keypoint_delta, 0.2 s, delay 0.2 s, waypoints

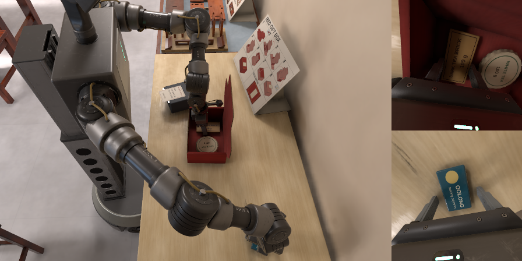R 231 1012 227, 7 98 16, 92 0 -40, 91. L 39 1010 736, 17 98 -1, -2 0 -100, 57. Base. Camera 1028, 0 82 58, 100 0 0

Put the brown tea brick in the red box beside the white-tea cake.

R500500500537500485463500515 L500500500501500489499500511 B500500500
